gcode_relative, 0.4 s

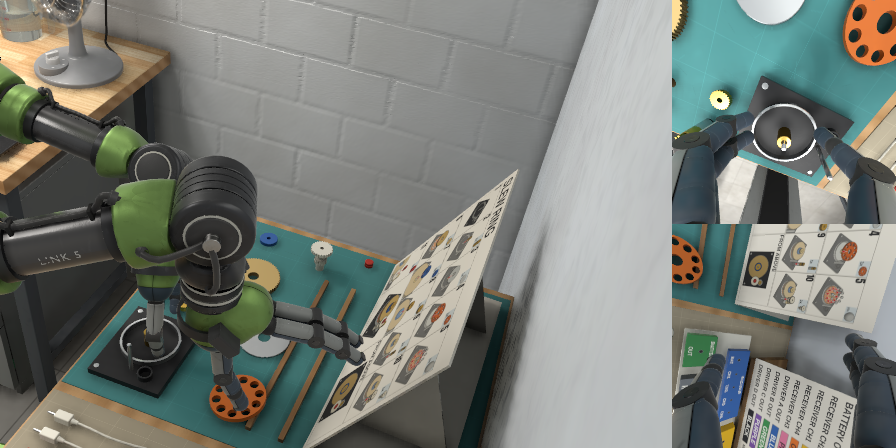R 639 -48 234, 59 19 -78, 75 23 62, 126, tips 0 -75 146, 12 74 147, -12 74 147. L 405 127 48, 0 2 -100, 26 -97 -2, 65, tips 0 42 146, 12 -41 147, -12 -40 147. Camera 736 -551 854, -11 77 -62, 97 23 11

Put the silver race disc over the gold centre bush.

T1 G91 G1 X0.3 Y-0.1 Z-0.2
T2 G91 G1 X78.1 Y37.5 Z-0.9 A-0.3 B-0.1 C0.0 S72.6
